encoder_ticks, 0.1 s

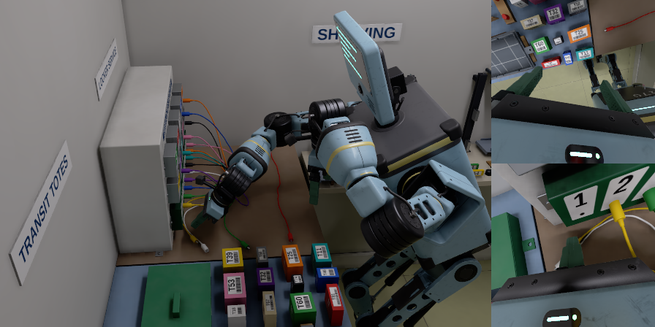R joints 114 4 -93 67 48 -72 78, 694 8 69, 64 -5 -77, -9 -100 -1, 0. L joints 149 49 -76 118 126 -111 49, 356 214 334, 0 0 -100, -48 -88 0, 110. Torso joints 380. Base. Camera 626 1227 1056, -6 -84 -53, -100 8 -1
3343,2089,987,2815,2595,1225,2931,0,3739,2606,1182,3385,3486,789,2609,110,380,0,0,2048

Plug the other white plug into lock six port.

3316,2064,984,2732,2585,1270,2901,0,3739,2606,1182,3385,3486,789,2609,110,380,0,0,2048
